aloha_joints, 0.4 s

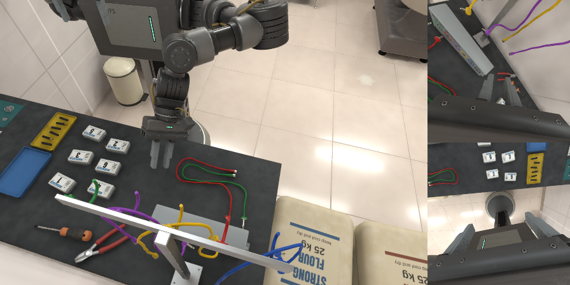R joints 161 10 -102 107 -62 66 -162, 314 -42 466, 0 0 -100, 0 -100 0, 110. L joints 120 37 -109 108 -62 -15 14, 647 232 283, 67 -9 -74, 38 -80 45, 23. Torso joints 733. Base. Camera 953 410 879, -55 -6 -83, -14 99 2
[2.099, 0.650, -1.902, 1.891, -1.089, -0.267, 0.242, 0.21, 2.802, 0.169, -1.778, 1.872, -1.077, 1.152, -2.828, 1.00, 0.733, 0.000, 0.000, 0.000]

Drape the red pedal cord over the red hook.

[2.020, 0.608, -1.936, 1.929, -1.152, -0.140, 0.154, 0.21, 2.803, 0.169, -1.779, 1.871, -1.077, 1.152, -2.829, 1.00, 0.732, 0.000, 0.000, 0.000]
